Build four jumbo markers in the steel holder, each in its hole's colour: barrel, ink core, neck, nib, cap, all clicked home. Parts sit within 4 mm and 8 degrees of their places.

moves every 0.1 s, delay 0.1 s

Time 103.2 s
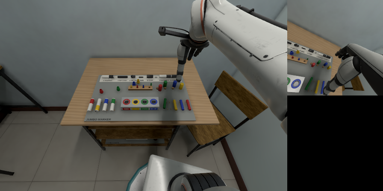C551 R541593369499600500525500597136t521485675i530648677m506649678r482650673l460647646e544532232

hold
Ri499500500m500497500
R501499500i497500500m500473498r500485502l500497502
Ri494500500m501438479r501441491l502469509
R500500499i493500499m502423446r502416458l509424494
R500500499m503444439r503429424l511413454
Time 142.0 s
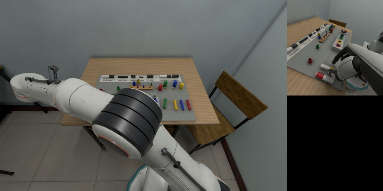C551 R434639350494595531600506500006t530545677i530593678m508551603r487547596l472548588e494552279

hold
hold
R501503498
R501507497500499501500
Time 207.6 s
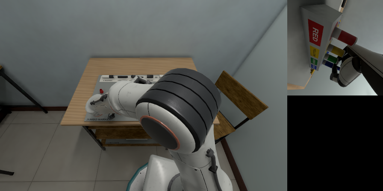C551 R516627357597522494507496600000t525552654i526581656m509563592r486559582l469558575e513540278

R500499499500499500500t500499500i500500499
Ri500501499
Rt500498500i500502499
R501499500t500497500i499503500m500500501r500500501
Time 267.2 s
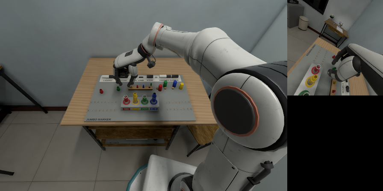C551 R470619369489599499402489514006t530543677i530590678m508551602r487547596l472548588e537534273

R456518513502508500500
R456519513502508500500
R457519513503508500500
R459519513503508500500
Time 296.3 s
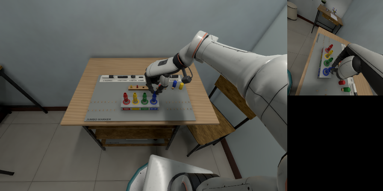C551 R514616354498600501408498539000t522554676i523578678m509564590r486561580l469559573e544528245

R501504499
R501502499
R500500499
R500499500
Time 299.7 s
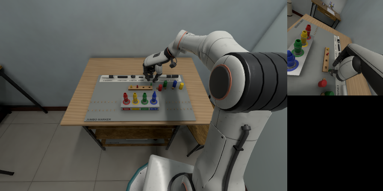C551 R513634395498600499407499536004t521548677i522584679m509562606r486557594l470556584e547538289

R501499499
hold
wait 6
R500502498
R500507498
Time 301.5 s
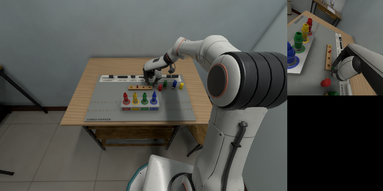C551 R513642395498600500407499536004t521548677i522584679m509562606r486557594l470556584e547539291

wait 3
Rt500506500i501493500
hold
Ri501493500
Rt500501499i500497499
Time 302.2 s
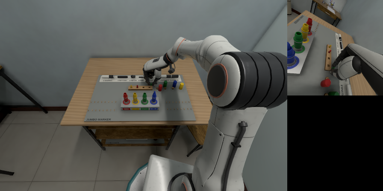C551 R513642395498600500407499536000t521552677i523580679m509562606r486557594l470556584e547539291

Rt500505498i501494498m500500498r500500498l500500499
Rt500507498i501493497m500499495r500500496l500500496
Rt501507498r500500496l501500496
Ri501494498m500500495r500500496l501501496
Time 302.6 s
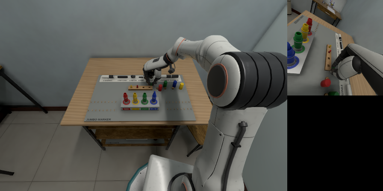C551 R513642395498600500407499536000t521552677i523578678m509562604r486557592l470556583e547539291

Rm500500495r500500496l501501496
Rr500500496
Rm500500496r500501496l500501497
R501495498
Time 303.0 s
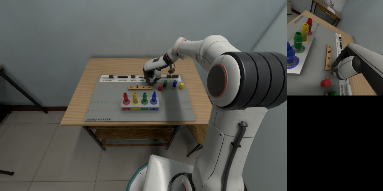C551 R513642395498600500407499536000t521553676i523578678m509561597r486557587l470557578e547539291

R500488497m500501497r499501498l500501498
R498480492r499502498
R496474483
R494468474
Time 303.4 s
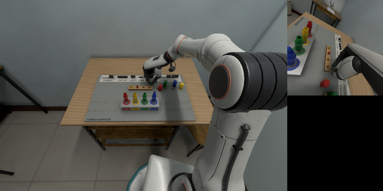C551 R512637393498600500407498536000t521553676i523578678m509562594r486558584l470558576e547538289

R492463467
R490461462
R489462460
R489464458
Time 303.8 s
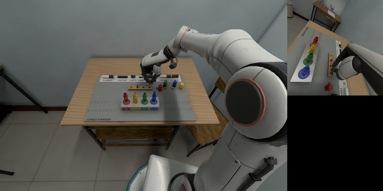C551 R509622380498600501407498537000t521553676i523578678m509562594r486559583l469558575e547532272

R489466456
R489474458
R490487464
R493499475
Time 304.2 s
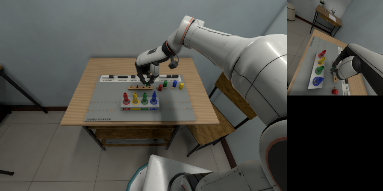C551 R500610360498600501407498537000t521553676i523578678m509562594r486559583l469558575e543531250

R497505487
R500506496
R500504499499500500500
R500502499
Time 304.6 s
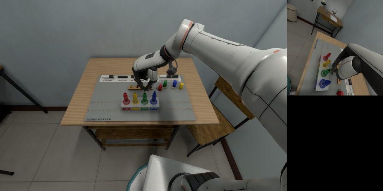C551 R498611354498600500407498536000t521553676i523578678m509562594r486559583l469558575e544531245

hold
hold
hold
R502503498501500502500t502510497i502490497m500501499
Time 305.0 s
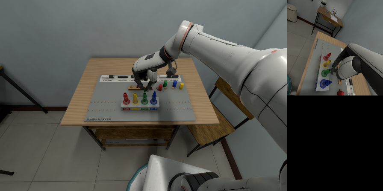C551 R498612353499600500407499537000t521553676i523578678m509562594r486559583l469558575e544531245

R503506497503500505500t502516495i503484494
R503506498t502517494i503482493m500501497r500501498l500501498
R502506499r500501497
R500506500m500500497l500501498
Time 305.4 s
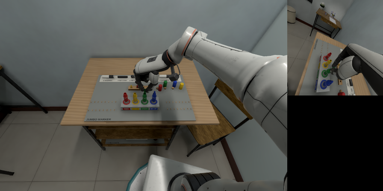C551 R498614353494600503407494537000t522553676i523577678m509564592r486560582l469559574e544531243

R500506499m500500498r500501498
R501507499t503517495i503483494
R501510500
R501509500
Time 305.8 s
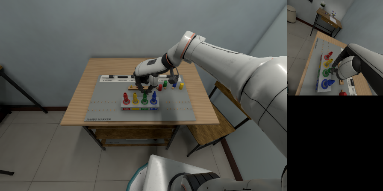C551 R498617353494600502407494537000t522553676i523577678m509564589r486561580l469559573e544531244

R501507499
R502507499
R502508499
hold
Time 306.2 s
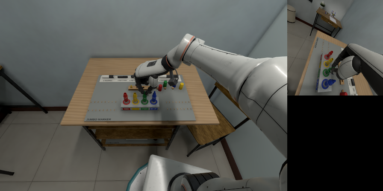C551 R501617353494600503408493538000t522554676i524578678m509564589r486561580l469559573e544528244

R501507499
R501505499
R500503499
R500501499
R501500500
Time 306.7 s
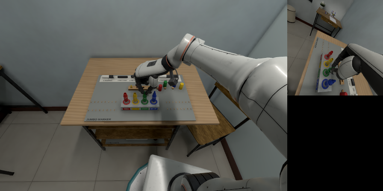C551 R498619353494600503407493537000t522554676i524578678m509564589r486561580l469559573e544531245

hold
hold
hold
R500501499500499500500t501508497i501491497
Rt500501500i500499500
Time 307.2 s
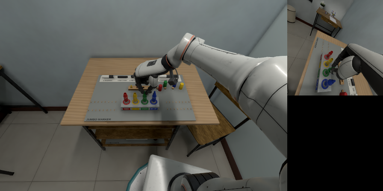C551 R498618353494600503407494537000t522554676i524578678m509564589r486561580l469559573e544531245

Rt500499500i500501500
R501500499500501500500t500499500i500502500
Rt500498500i500502500
R501500499t501497500i500503500
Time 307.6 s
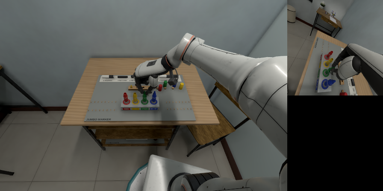C551 R498619353494600502407494537000t521552677i524579679m509564589r486561580l469559573e544531245

Rt500495500i499506500m500498504r500499502l501498503
Rt500497500i499504499m500496506r500497509l501497505
Rt500499500m499500508r500499507l501497508
Rt500501500m500500505r500499504
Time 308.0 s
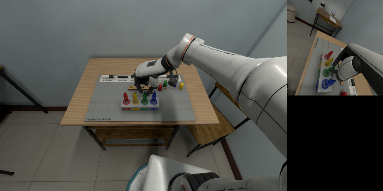C551 R498619353494600502407494537004t521547677i523584678m510561594r486558585l469557577e544531245

R501493500m500500503r500500503l500500504
R500487501m500500503l500500503
R498483509500502500500m500500503r500500503
R494484519499504499500m500500503r500500503l501500502
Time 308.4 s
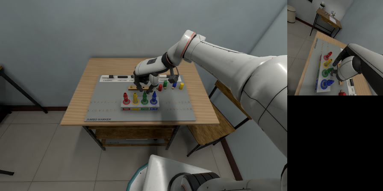C551 R498615354494600503407494537004t522548677i523585678m509561599r486558589l469556582e544531244

R491497530499506499500m500500503r500500503l501500502
R488512537499507499500m499500503
R487522539499507499500m499500503r500499502
R488527537500507498500m500501503
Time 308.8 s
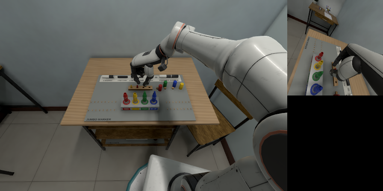C551 R494615366496600501410496544003t522548677i523585678m509561602r486558592l470556585e543531255

R489529534501508499500
R489530532501507499500
R491527527501504500500
R494522520
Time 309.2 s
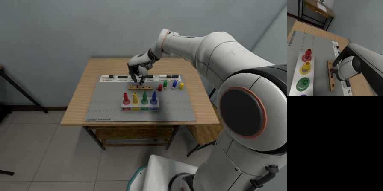C551 R489627381499600498415500553004t522548677i523585678m509562605r486557594l470556585e539534271

R497514512
R499508505
R500504501502501500500
R501501500
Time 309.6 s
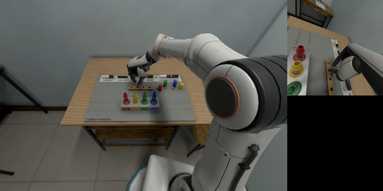C551 R491634389499600499416500554004t522548677i523585678m509562605r486557594l470556585e541535280

hold
hold
hold
R500503499
R500507499
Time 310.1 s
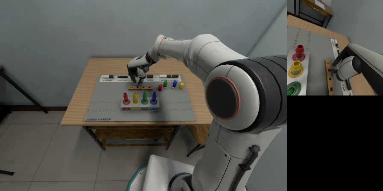C551 R491634389499600500416499555004t522548677i523585678m509562605r486557594l470556585e541534280

R501511499
R501512499
R501511499
R501508498
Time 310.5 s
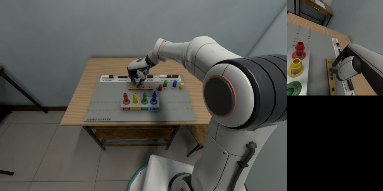C551 R487640388499600500417499555004t522548677i523585678m509562605r486557594l470556585e537537280

R501504498
R500501499
hold
hold
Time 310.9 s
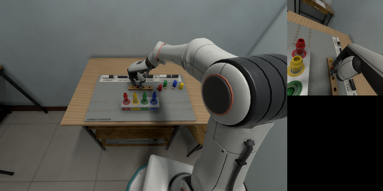C551 R490641389499600500416499555004t522548677i523585678m509562605r486557594l470556585e541535283

R501499499
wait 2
Rt500505500i500497500
hold
Ri500496500
Rt500504500i500496500
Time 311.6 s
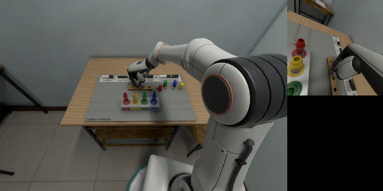C551 R490641389499600500416499555000t522552677i523582678m509562605r486557594l470556585e541535283

Rt499504500i500496500
Rt500502499i500499499
Rt501505498i501496498m500500497r500500497l500500497
Rm500499495r500500496l501500496
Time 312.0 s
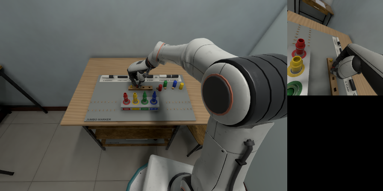C551 R487643388499600500417499555000t521554677i523581678m509562605r486557594l470556585e537537281

Rt501505499i501495499r500500496
Rm500500495r500500496l501501496
Rm500500495r500500496
Rr499500496l500501497
